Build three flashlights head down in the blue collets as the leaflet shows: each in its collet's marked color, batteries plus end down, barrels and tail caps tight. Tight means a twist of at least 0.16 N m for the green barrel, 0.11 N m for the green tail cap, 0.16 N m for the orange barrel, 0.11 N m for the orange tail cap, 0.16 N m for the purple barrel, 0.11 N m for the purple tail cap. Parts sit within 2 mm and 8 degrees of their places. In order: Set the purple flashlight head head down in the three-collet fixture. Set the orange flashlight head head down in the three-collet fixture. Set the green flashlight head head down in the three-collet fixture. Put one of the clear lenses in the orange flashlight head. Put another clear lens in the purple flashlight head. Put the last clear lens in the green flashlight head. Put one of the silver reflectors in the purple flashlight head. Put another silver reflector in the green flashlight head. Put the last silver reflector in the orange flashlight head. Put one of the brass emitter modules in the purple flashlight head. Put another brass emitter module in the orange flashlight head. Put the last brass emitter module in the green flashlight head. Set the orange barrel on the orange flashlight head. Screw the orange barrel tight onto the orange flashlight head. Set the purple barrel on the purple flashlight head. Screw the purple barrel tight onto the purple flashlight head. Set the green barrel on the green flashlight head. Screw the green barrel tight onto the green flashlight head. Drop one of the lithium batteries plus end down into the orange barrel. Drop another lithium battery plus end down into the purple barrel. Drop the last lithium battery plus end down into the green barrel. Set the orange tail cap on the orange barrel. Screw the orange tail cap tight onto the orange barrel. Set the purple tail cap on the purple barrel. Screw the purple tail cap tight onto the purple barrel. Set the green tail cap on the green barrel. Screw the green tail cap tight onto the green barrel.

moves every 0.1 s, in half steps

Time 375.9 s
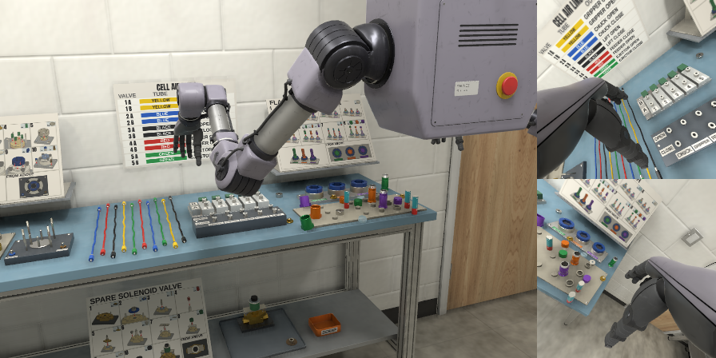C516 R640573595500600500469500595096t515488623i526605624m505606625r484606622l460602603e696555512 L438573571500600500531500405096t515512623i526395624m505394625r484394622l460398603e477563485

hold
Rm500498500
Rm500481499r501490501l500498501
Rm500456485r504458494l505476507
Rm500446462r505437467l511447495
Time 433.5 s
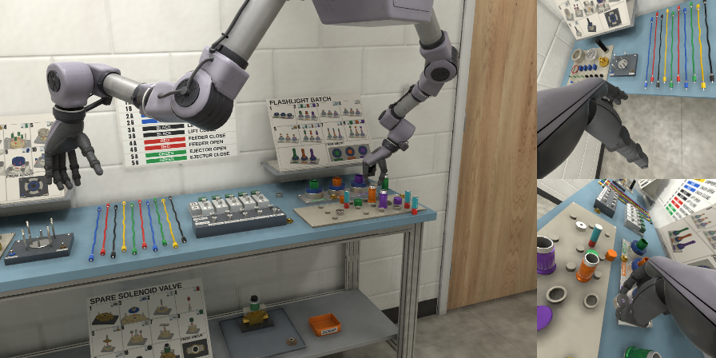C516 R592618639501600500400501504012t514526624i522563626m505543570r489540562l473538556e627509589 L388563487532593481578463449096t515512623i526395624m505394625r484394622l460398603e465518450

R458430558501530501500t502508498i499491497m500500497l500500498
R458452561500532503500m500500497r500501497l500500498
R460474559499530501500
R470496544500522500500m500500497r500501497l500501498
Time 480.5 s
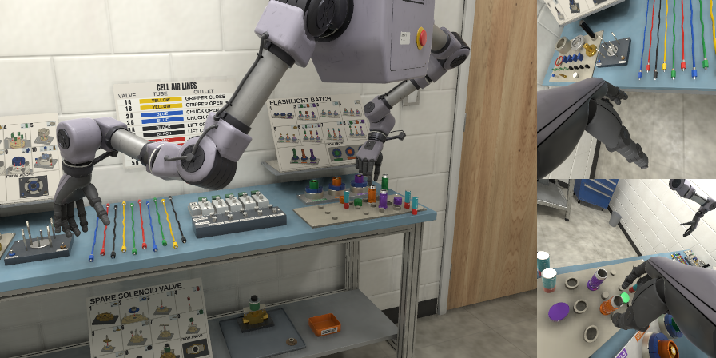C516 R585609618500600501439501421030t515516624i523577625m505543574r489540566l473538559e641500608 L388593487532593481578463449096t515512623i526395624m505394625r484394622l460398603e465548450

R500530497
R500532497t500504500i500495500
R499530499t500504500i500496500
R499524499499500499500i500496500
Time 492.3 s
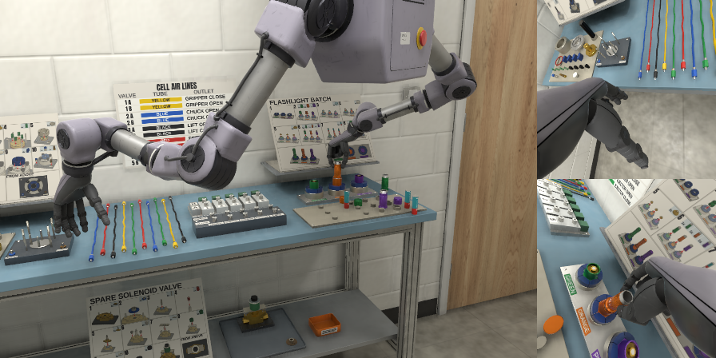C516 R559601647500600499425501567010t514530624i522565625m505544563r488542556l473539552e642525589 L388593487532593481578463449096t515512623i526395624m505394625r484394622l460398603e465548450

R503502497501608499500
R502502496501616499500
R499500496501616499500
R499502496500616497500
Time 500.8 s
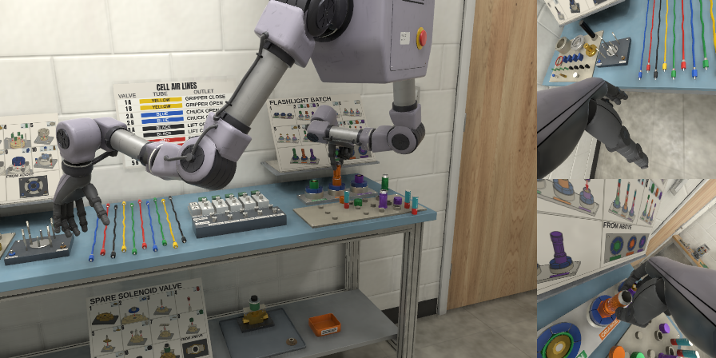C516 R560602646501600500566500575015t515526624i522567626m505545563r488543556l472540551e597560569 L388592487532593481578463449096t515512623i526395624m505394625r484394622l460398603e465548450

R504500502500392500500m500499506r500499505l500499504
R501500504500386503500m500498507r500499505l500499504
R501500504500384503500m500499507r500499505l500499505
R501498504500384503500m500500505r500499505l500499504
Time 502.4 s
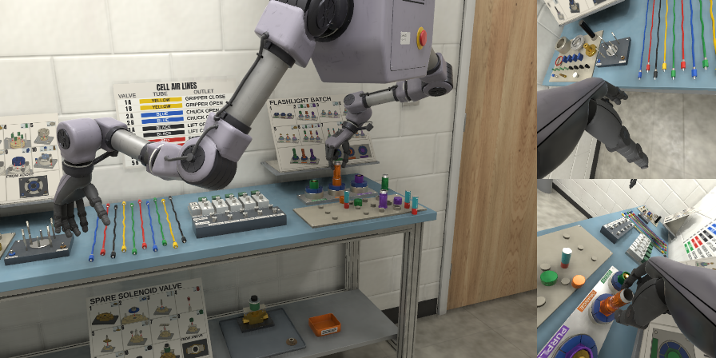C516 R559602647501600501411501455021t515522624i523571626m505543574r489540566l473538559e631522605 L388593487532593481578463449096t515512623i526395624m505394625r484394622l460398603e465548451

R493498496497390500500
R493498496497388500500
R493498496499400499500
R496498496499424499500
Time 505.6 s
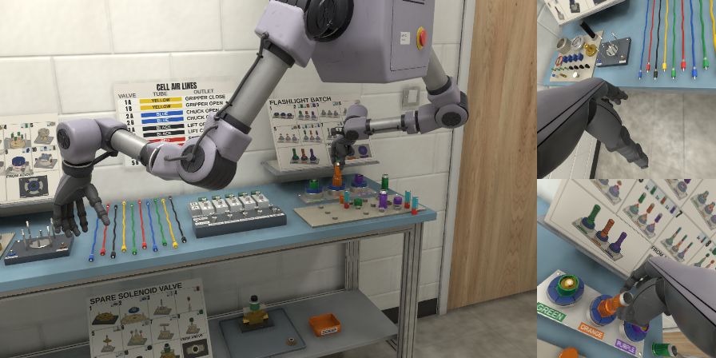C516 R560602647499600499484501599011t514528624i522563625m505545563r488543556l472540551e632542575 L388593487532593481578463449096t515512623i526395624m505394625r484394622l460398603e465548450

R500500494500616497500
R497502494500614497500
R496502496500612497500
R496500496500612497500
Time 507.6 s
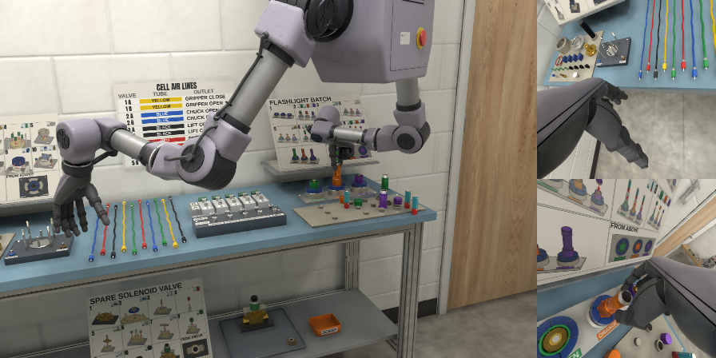C516 R560602646501600499555500583021t515521624i523570625m505544567r488541559l473539553e601559568 L388592487532593481578463449096t515512623i526395624m505394625r484394622l460398603e465548450

R503498503501388501500m500500506r500499505l500499505
R501498504500384503500m500500506r500499505l500499504
R501500504500384503500r500499504l500499503
R500500506500384503500l500500502
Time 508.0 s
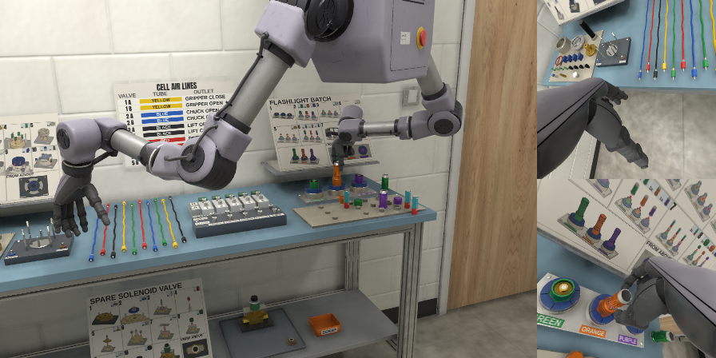C516 R560602646502600500488500599021t515521624i523571625m505543573r489540565l473538558e626548571 L388593487532593481578463449096t515512623i526395624m505394625r484394622l460398603e465548450

R498498504500384503500m500500501
R497496503498392504500r500500501l500500501
R497498503498400504500
R497498503500408503500
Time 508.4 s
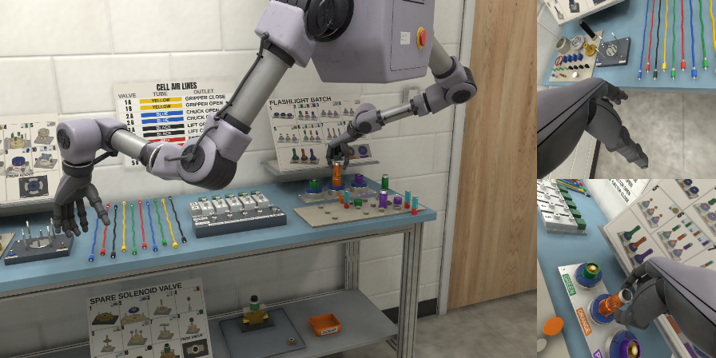C516 R559602647501600500418500557021t515521624i523571625m505543574r489540566l473538560e641526588 L388593487532593481578463449096t515512623i526395624m505394625r484394622l460398603e465548451

R497500503499416501500
R498498504499424501500
R497498503499426501500
R497498500499422499500
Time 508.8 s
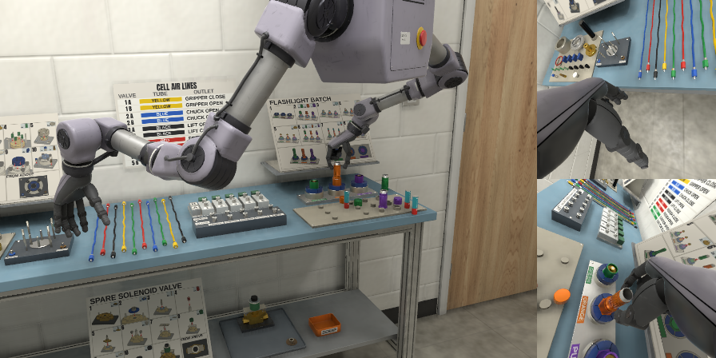C516 R559602647501600501401501512021t515521624i523571625m505543574r489540566l473538560e639515602 L388593487532593481578463449096t515512623i526395624m505394625r484394622l460398603e465548451

R494498500497418500500
R493498498496410501500
R493496496497398503500
R493496496499388501500
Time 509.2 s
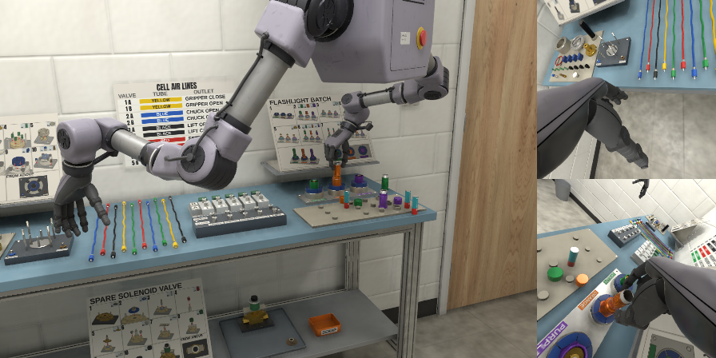C516 R558602647500600501417500444021t515521624i523571625m505543574r489540566l473538560e628525605 L388593487532593481578463449096t515512623i526395624m505394625r484394622l460398603e465548451

R496498496499384499500
R496500496497394497500
R496498496497420497500
R497498497497446497500
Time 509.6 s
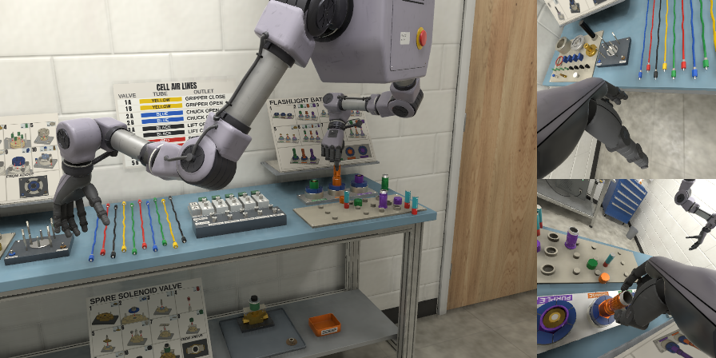C516 R558602646499600500469500405021t515521624i523571625m505543574r489540566l473538560e607538606 L388592487532593481578463449096t515512623i526395624m505394625r484394622l460398603e465548451

R499498499500474497500
hold
R501500499499498499500
hold
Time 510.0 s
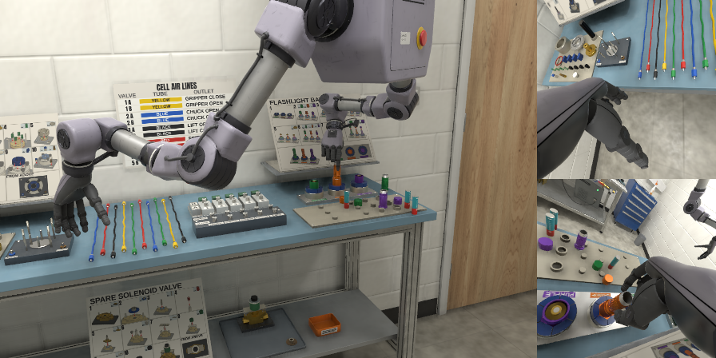C516 R558602646500600500476500403021t515521624i523571625m505543574r489540566l473538560e603540605 L388593487532593481578463449096t515512623i526395624m505394625r484394622l460398603e465548450

hold
R499500501500502500500t500503500i500498500
R497500503t500505500i500496500
hold
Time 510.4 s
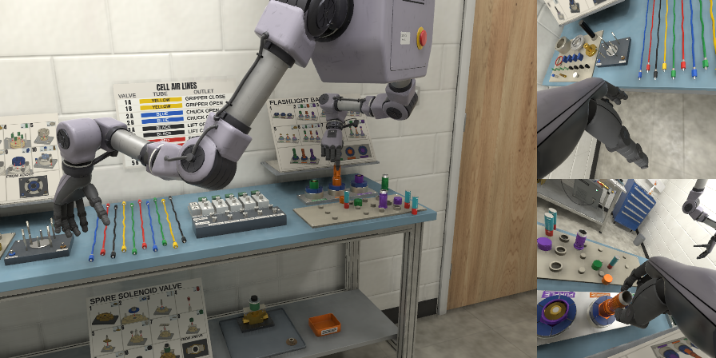C516 R557602646500600500475500403016t515525624i522568625m505543574r489540566l473538560e603540606 L388593487532593481578463449096t515512623i526395624m505394625r484394622l460398603e465548450

Rt500504500i500496500
Rt500503500i500497500
R500500500501504499500t500503500i500496500
R500500500500522500500t500500499i500499500
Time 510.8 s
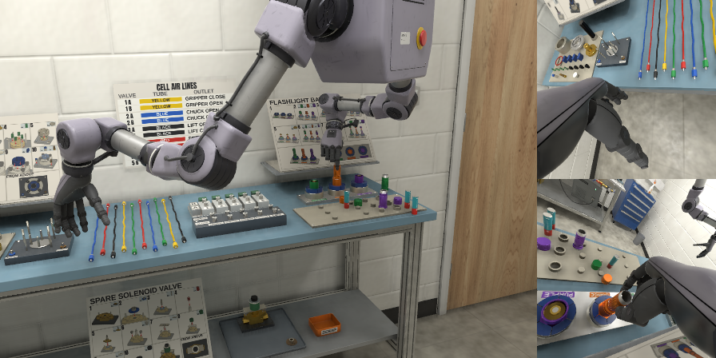C516 R557602647500600500474500403012t515527624i522565625m505543574r489540566l473538560e603540606 L388593487532593481578463449096t515512623i526395624m505394625r484394622l460398603e465548450

R501500501500544500500t501504499i500496499m500500499r500500499l500500499
R504500504500572500500t501509498i499492498m500500497r500500497l500500497
R504500504500594500500t501511498i499490497
R506500503500608500500m500500497r500500497l500500497
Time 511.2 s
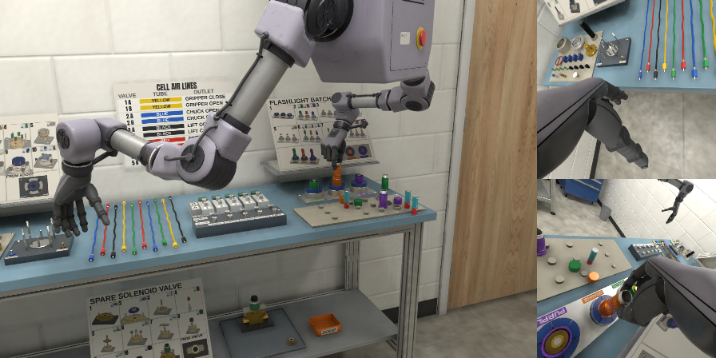C516 R558602647501600500428501431010t514529624i522565625m505544571r489540563l473538557e616533606 L388593487532593481578463449096t515512623i526395624m505394625r484394622l460398603e465548450

R506500503501612501500t502510498i499489497m500500497r500500497
R506500503501606501500t503510498m500500497r500500497l500500498
R507500502501598501500m500500497r500500497l500500498
R507502502501590501500
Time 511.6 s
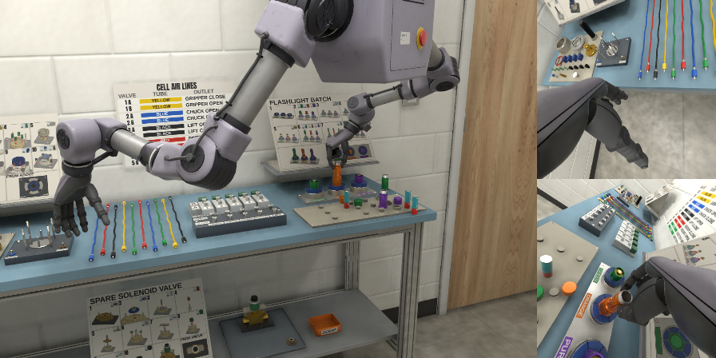C516 R558602648502600500401502488010t514530624i522565625m505544568r489540560l473538554e635518604 L388593487532593481578463449096t515512623i526395624m505394625r484394622l460398603e465548450

R504502499501582501500m500500497r500501497l500501498
R503500497501576501500
R503500497501578501500t503509498m500500497r500501498l500501498
R503502497503582503500
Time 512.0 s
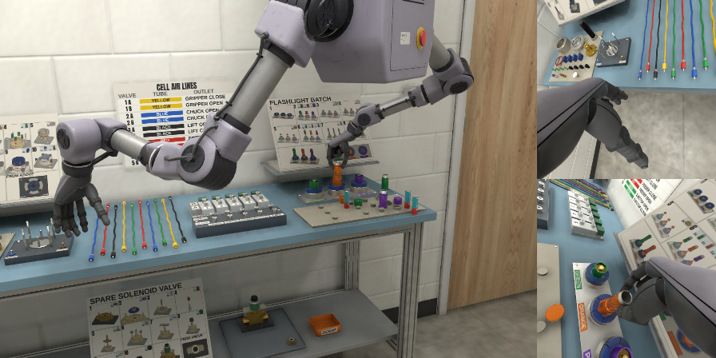C516 R559602647501600499413501549010t514529624i522564625m505544564r488541557l473539552e641519596 L388593487532593481578463449096t515512623i526395624m505394625r484394622l460398603e465548450

R500502497503586500500t504510497m500501498r500501499l500501499
R500502497503596500500
R502502496503602500500
R502500496501592499500
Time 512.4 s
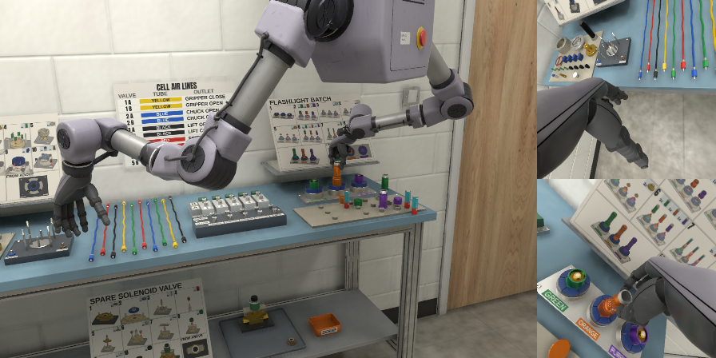C516 R559602647499600500461500592010t515529624i522564625m505545563r488542556l472539551e637537579 L388593487532593481578463449096t515512623i526395624m505394625r484394622l460398603e465548450

R500500497501570499500
R500500500501540499500
hold
Rt502508498i499491497r500501500l500501499
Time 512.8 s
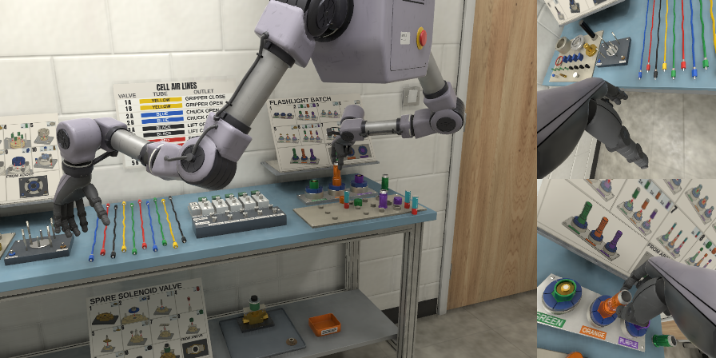C516 R559602647500600500485500599010t515529624i522564625m505545563r488542556l472540551e628546572 L388593487532593481578463449096t515512623i526395624m505394625r484394622l460398603e465548450

Rt502505499i499494498l500501500
Rm500500502r500500501l500500501
Rt503511498i499489497r500499502l500499502
R500500500500502500500t504516496i499484495r500499501l500499501
R500500500500508500500m500500499
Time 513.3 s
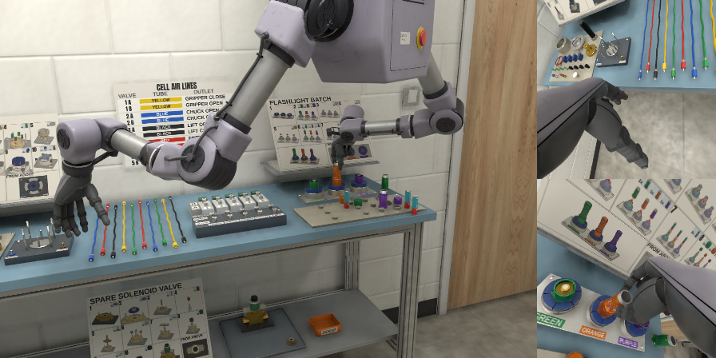C516 R559602647500600500486500599010t515529624i522564625m505545565r488542557l472539552e628546572 L388593487532593481578463449096t515512623i526395624m505394625r484394622l460398603e465548450

R501500499500516500500t503517495i498484494r500501499l500501499
R501500499500524500500
R499500499500534500500r500501499
R499500499500538500500
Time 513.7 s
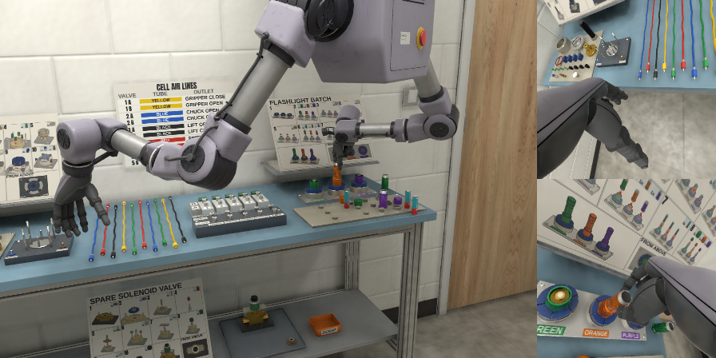C516 R559602646500600500505500600010t514529624i522563625m505545563r488543556l472540551e623550569 L388593487532593481578463449096t515512623i526395624m505394625r484394622l460398603e465548450

R499500499500540500500t505519494i499482493l500500499
R501500499499540499500t505522493i498479492
R499500499500540497500t505518495i498482494m500501499r500500499
R499500499500538497500i498483494
